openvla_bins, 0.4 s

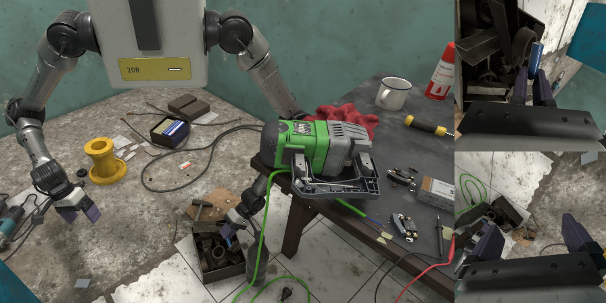R -459 208 935, 32 81 50, -91 11 40, 94. L -5 319 1138, -60 79 15, -61 -32 -73, 13. Base. Camera 1153, 0 -77 -64

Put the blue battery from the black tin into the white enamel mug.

128 128 128 128 128 128 255 124 102 116 146 156 87 24 128 128 128
